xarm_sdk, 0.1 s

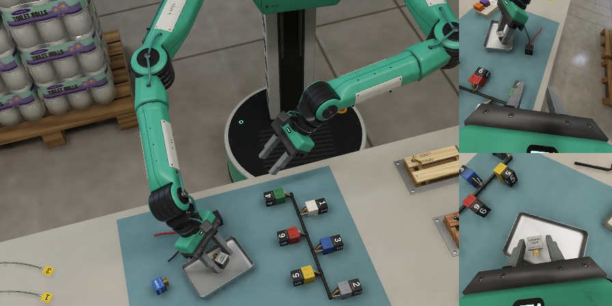R 859 -313 20, 32 46 -83, 82 -57 0, 44. L 649 -165 103, 22 -65 -73, -94 -33 0, 46. Camera 1548 -243 1308, -62 -1 -79, 9 99 -9
right.set_servo_cartesian([858.5, -313.1, 19.6, -179.9, -34.2, 55.0])
right.set_gripper_position(340)
left.set_servo_cartesian([649.2, -165.3, 102.8, 179.7, -43.2, -70.6])
left.set_gripper_position(354)

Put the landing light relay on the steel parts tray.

right.set_servo_cartesian([857.3, -315.8, 26.8, -179.9, -34.2, 55.0])
left.set_servo_cartesian([649.1, -165.4, 102.9, 179.7, -43.2, -70.6])
